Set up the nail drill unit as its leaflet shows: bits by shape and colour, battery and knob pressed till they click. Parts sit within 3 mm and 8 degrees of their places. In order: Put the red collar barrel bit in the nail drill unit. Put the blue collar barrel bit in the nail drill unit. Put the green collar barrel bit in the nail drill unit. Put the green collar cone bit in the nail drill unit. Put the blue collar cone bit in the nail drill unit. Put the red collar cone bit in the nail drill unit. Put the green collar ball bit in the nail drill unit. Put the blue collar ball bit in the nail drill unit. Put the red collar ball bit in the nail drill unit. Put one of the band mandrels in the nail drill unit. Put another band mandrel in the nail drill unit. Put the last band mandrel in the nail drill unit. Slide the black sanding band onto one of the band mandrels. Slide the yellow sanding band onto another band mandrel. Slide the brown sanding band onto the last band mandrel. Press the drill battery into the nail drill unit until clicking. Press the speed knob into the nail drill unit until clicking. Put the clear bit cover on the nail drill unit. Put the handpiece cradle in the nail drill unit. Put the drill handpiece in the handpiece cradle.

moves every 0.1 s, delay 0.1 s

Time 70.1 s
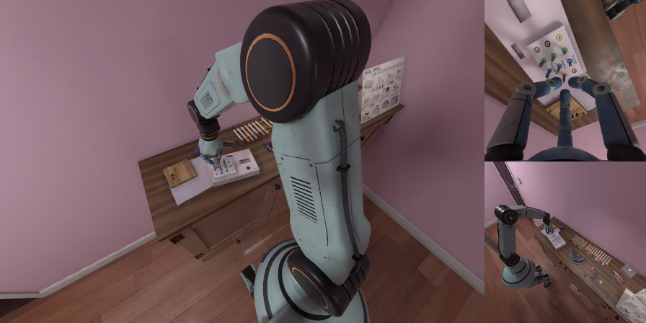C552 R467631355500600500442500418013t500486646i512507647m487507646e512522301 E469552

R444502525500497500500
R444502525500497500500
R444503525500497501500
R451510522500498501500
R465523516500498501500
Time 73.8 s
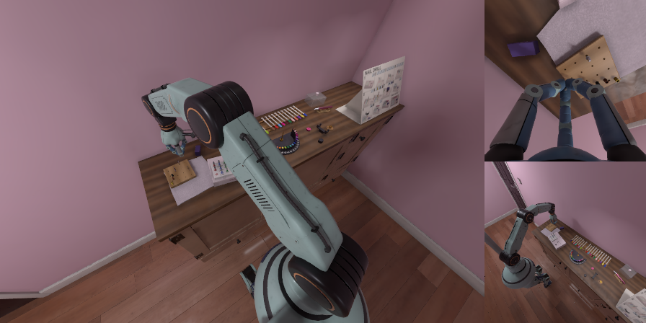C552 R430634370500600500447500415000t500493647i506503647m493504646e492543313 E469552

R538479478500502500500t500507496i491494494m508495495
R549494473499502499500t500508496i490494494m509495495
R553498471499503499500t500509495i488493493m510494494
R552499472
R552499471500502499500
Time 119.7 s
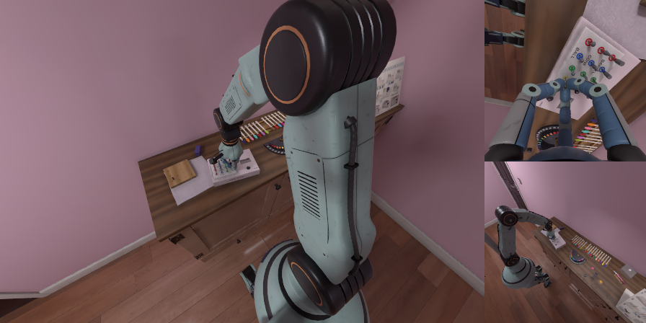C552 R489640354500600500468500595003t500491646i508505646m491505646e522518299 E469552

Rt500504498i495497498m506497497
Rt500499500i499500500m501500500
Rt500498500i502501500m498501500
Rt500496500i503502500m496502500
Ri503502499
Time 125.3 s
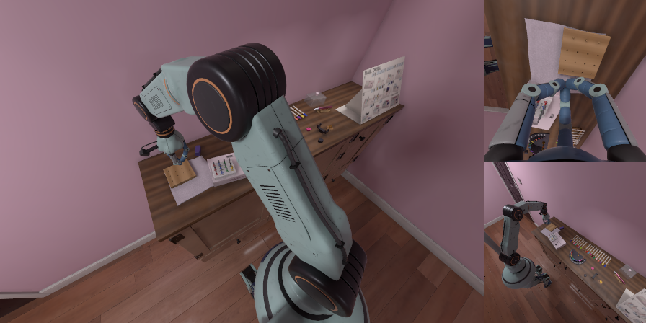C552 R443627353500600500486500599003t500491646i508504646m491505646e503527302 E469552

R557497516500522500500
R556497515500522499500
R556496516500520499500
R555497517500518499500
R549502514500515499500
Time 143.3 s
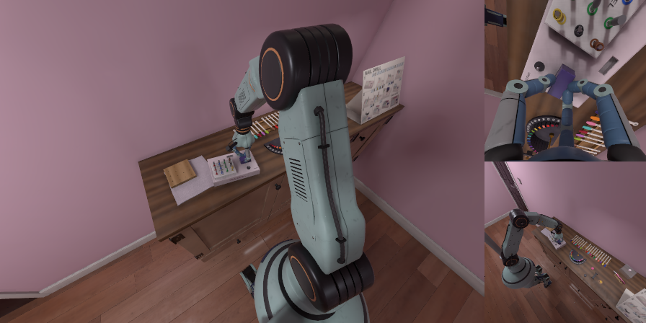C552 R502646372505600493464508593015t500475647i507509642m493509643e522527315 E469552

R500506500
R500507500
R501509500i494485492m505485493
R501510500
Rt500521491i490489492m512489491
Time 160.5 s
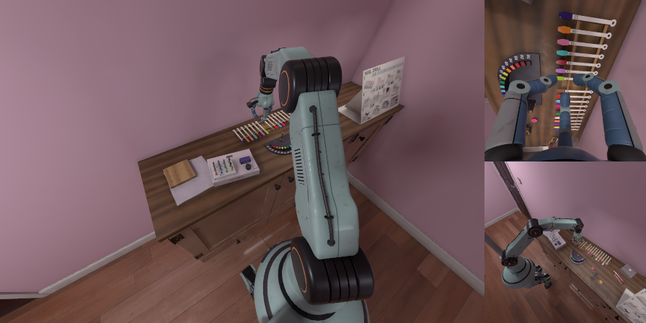C552 R523627422496600507486492599030t500477647i520511647m480511647e535542334 E469552

B501486500
B501484500
B502482500
B502479500
B502476501
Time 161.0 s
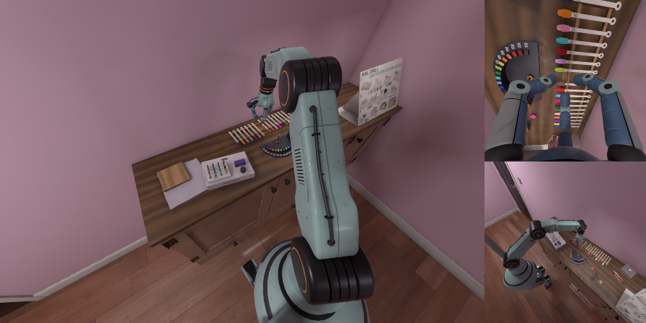C552 R523628422496600507486492599030t500477647i520511647m480511647e534542334 E469552

B502474501
B502472500
B502471500
B503469500
B503467500
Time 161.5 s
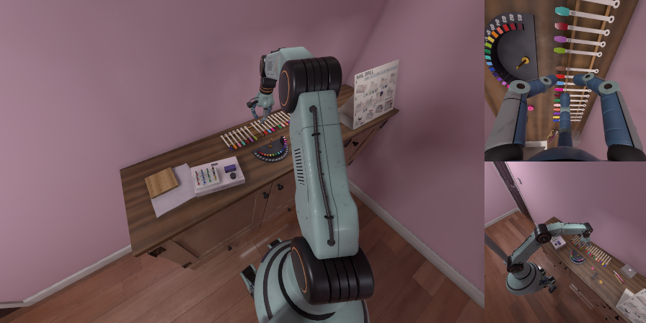C552 R523628422496600507486493599030t500477647i520511647m480511647e536542335 E469552

B503465500
B503464501
B503463501
B503462500
B503461500
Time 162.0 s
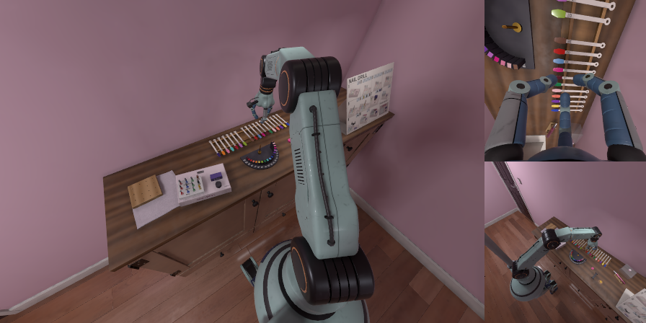C552 R523628422496600507486493599030t500477647i520511647m480511647e534542334 E469552

B503461500
B503461501
B503460501
B503460500
B503460500
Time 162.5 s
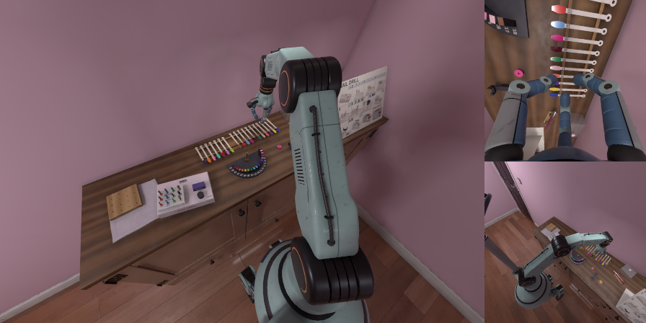C552 R523628422496600507486492599030t500477647i520511647m480511647e536542335 E469552

B504461500
B504461500
B503462500
B503463501
B503465501
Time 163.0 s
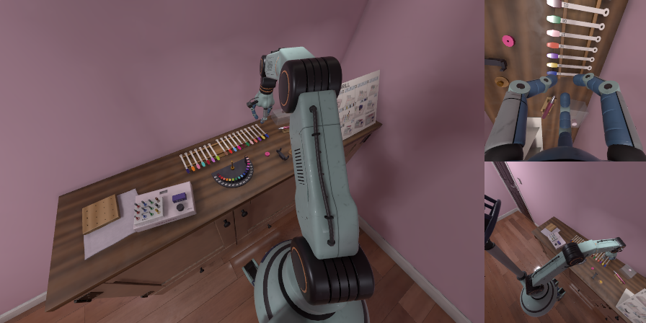C552 R523628422495600507486493599030t500477647i520511647m480511647e536542335 E469552

B503465500
B502467500
B502468500
B502470500
B503472500
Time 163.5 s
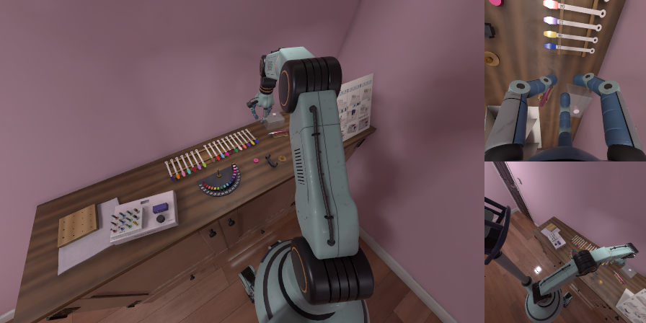C552 R523628422495600507486493599030t500477647i520511647m480511647e534542334 E469552

B503475501
B502476501
B501479500
B501481500
B501484500
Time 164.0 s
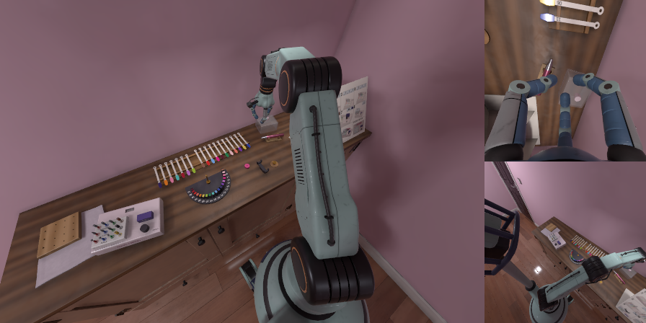C552 R523628422495600507486493599030t500477647i520511647m480511647e535542334 E469552

B501487500
B501489500
B501491500
B501494500
hold
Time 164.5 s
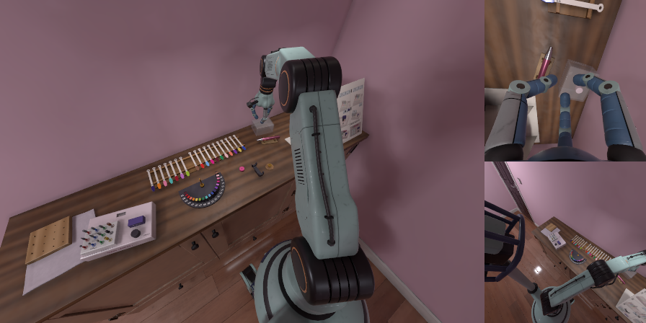C552 R523628422495600507486493599030t500477647i520511647m480511647e534542334 E469552

hold
hold
R500500500
hold
hold
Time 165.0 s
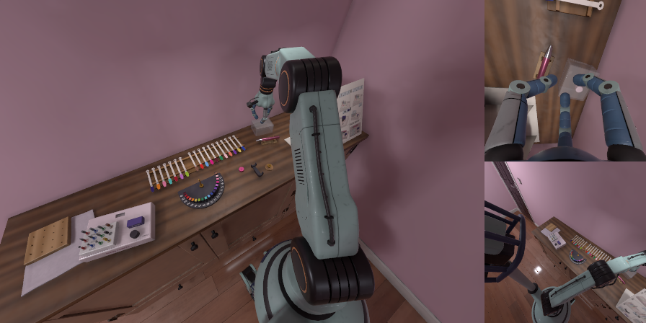C552 R523628422496600507486493599030t500477647i520511647m480511647e534542334 E469552

hold
R505498512
R510497525500501500500
R514500535501502499500
R514505536501503499500
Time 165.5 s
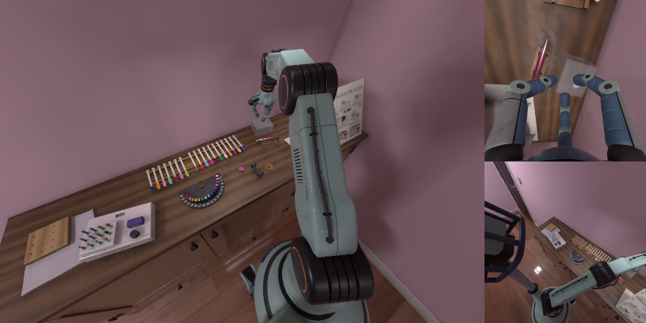C552 R525627427496600507486493599030t500477647i520511647m480511647e535548338 E469552

R509513524
R504518511
R500512504
R500504501
hold
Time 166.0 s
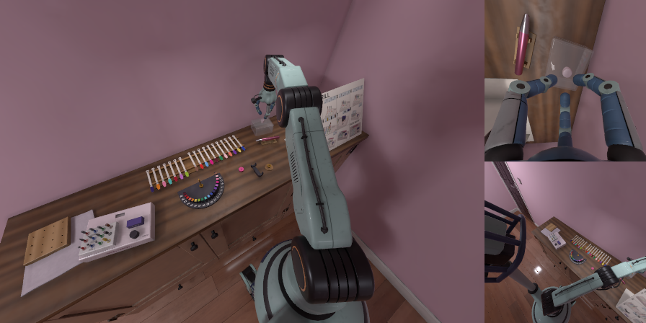C552 R529633438497600507489492599030t500477647i520511647m480511647e537563346 E469552

hold
R498507501501502500500
R496514501501503500500
R496517501
R497517502500502500500
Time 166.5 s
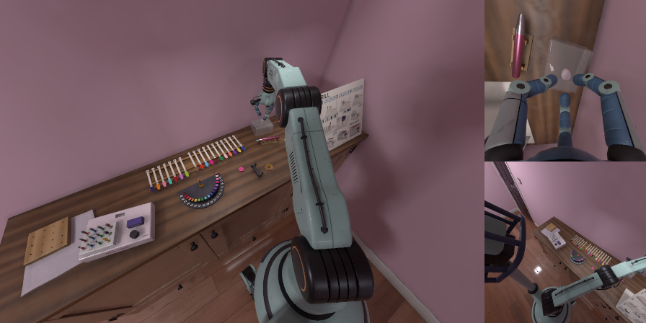C552 R528636438497600508491491599030t500477647i520511647m480511647e537563346 E469552

R498516502
R499513501
R500508500
hold
hold
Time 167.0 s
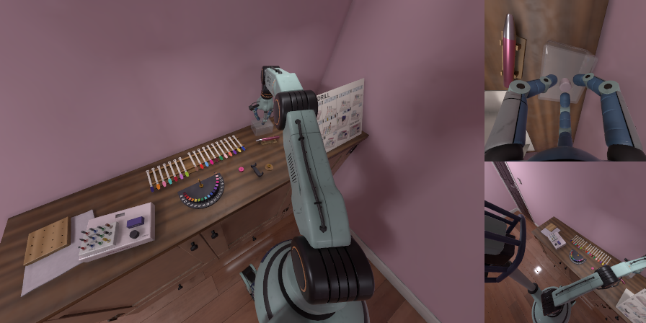C552 R527643438497600508493491599030t500477647i520511647m480511647e536566348 E469552

Rt500506500i495498500m504498500
hold
Rt500506500i495497500m505498500
Rt500506500i495497500m505497500
Rt500506500i495497500m504497500
Rt500504500i495497500m505497500
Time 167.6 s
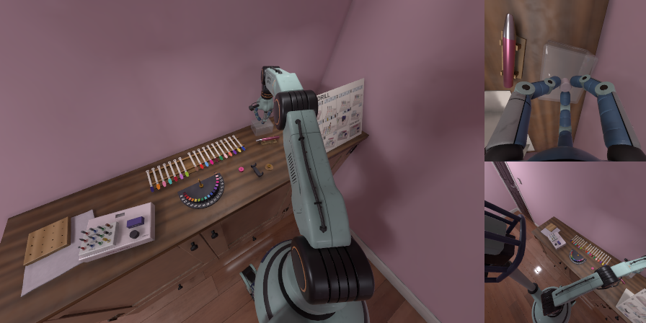C552 R527643438497600508493491599017t500485647i515509647m485509647e536566348 E469552

Rt500505497i494496497m506497497
Rt500512493i485491490m515492491
Rt500519489i477487483m522487484
Rt500520488i476486482m523486483
R500498500t500519489i477486483m523487484
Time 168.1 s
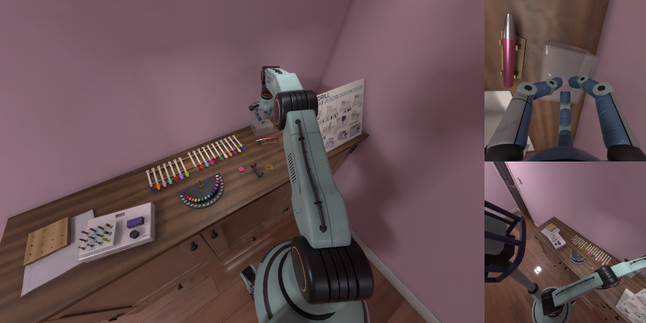C552 R527643438497600508493491599013t500487646i513507646m487508646e536566348 E469552

R500491500
R499481499
R495469495i477487484
R489462489
R477466476
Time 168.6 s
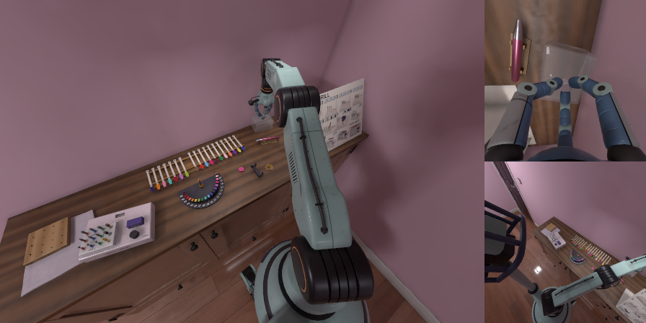C552 R526633437497600509493491599012t500487646i513507646m487508646e536563346 E469552

R465476465
R459485458
R457493456
R456496455
R457495456
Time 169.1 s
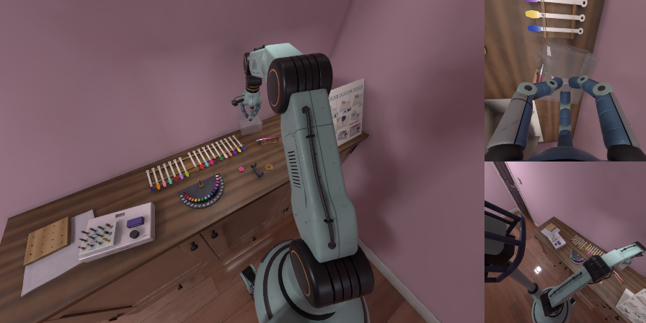C552 R504624414497600509493491599012t500487646i513507646m487508646e526537327 E469552

R457495455
R456496455
R457496456
R457495457
R456495456
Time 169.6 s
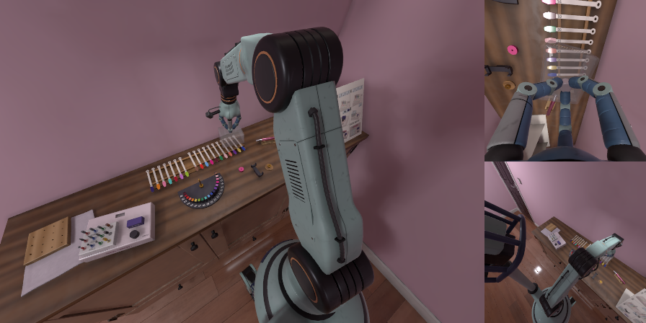C552 R483621392497600509493491599012t500487646i513507646m487508646e520527315 E469552

R456496456
R457496456
R458496456
R457496455499499500500
R456495455
